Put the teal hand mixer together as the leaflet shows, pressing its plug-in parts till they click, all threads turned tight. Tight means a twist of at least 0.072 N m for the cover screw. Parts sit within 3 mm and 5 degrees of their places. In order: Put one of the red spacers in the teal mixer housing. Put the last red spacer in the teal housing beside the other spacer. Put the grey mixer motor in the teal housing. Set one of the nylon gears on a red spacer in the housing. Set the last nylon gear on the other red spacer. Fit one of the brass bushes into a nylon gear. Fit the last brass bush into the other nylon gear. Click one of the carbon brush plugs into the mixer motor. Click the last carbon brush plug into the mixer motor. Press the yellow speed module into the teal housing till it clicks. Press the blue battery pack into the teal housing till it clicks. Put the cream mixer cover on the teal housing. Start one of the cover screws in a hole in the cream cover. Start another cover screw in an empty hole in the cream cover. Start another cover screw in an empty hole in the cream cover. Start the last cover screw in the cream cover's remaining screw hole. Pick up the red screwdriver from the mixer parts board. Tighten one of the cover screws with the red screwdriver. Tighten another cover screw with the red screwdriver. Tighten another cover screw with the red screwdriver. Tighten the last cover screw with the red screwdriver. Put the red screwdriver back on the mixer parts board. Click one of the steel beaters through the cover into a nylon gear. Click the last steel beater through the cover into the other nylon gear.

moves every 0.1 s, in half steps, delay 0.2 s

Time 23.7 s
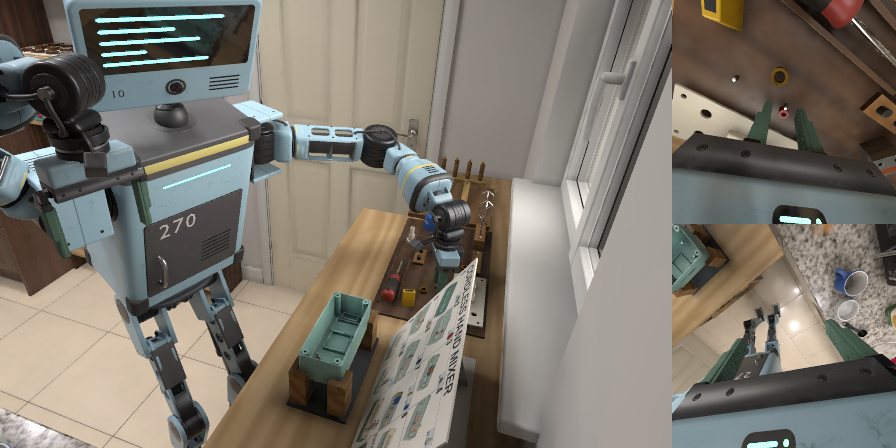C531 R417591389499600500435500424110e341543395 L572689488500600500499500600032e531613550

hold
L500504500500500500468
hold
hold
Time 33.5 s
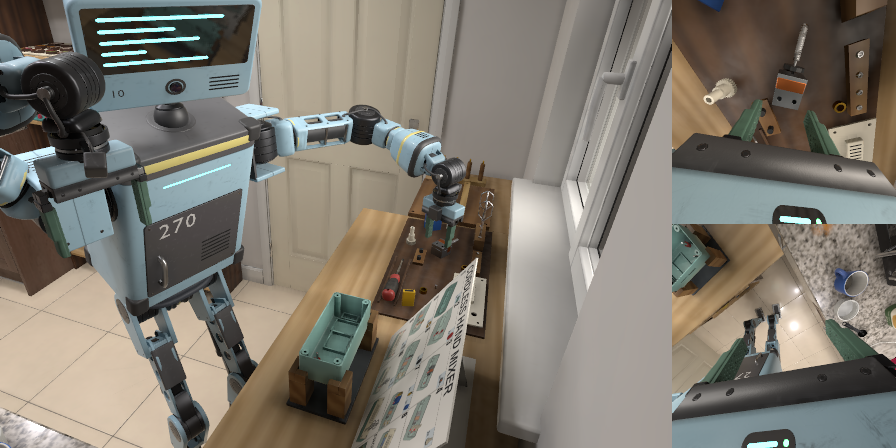C531 R417591389499600500435500424110e341543395 L578677527500600500565500424059e522607578

L526526517
L522530518
L514526512
L507522504
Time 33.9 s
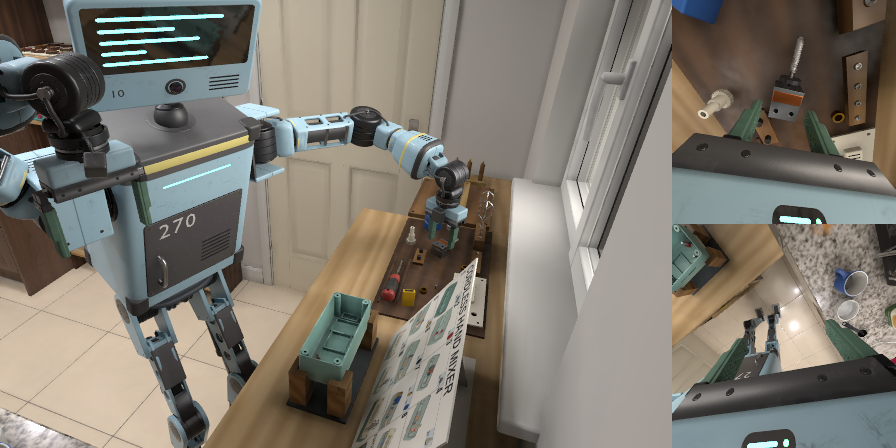C531 R417591389499600500435500424110e341543395 L581681530500600500565500424059e523608577

L502516501
L500508500
hold
hold
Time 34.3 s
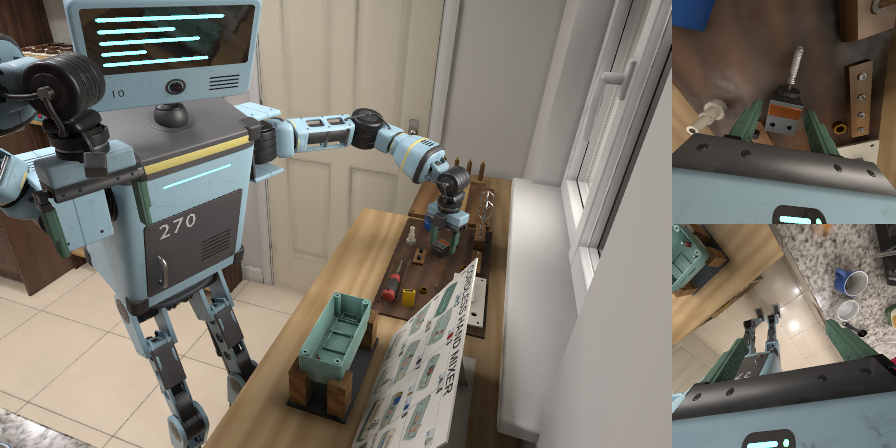C531 R417591389499600500435500424110e341543395 L583685531500600500565500424059e523609576

L500500500500500500460
L500500500500500500460
L500500500500500500460
L500500500500500500460
hold
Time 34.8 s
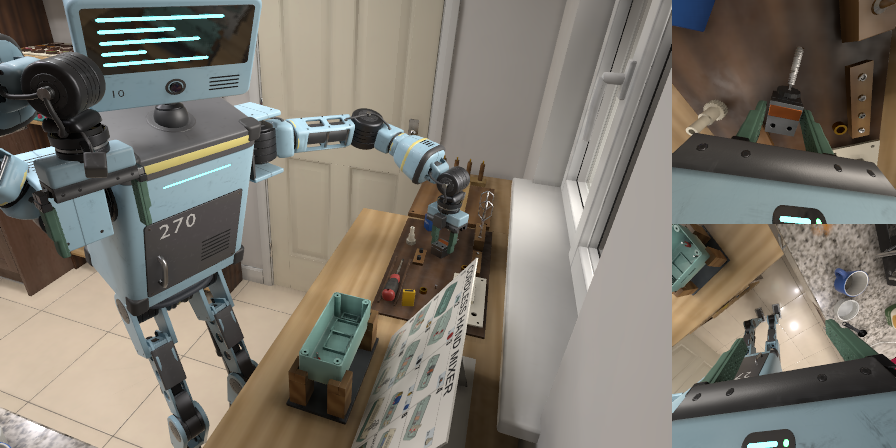C531 R417591389499600500435500424110e341543395 L583685531500600500565500424048e523609576

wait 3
L499486498500504500500
L496468495500510500500
L482446474500526500500
L464434452500544500500
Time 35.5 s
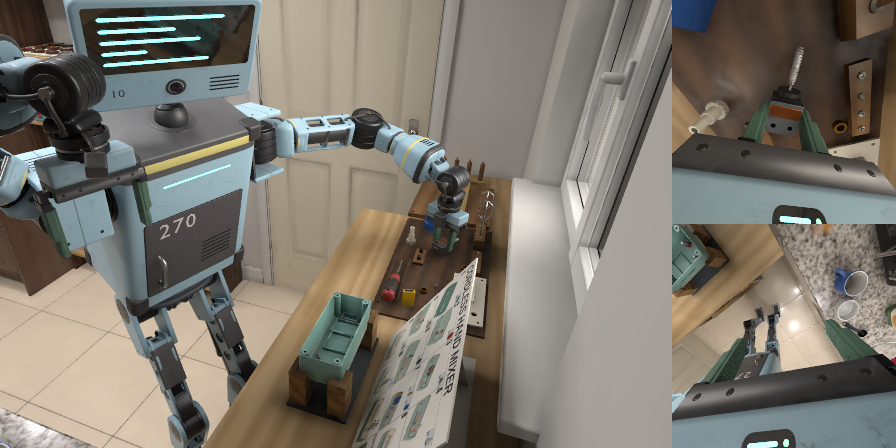C531 R417591389499600500435500424110e341543395 L583683531500600500563500422040e523609576

L452436431500554500500e504476493
L442446419501558502500
L438454412501560502500
L437460411500560500500
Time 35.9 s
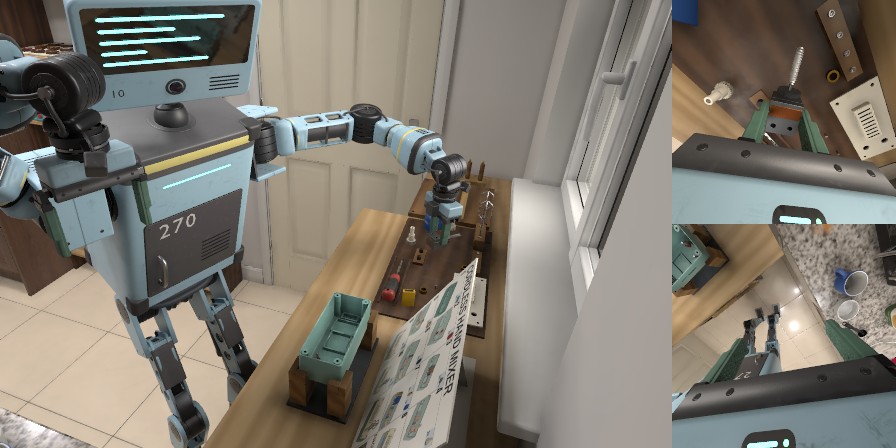C531 R417591389499600500435500424110e341543395 L574670519501600500534500406040e523605577

L434464407500560500500
L432466408499560502500
L432470408499560502500e517478447
L434472407500560500500
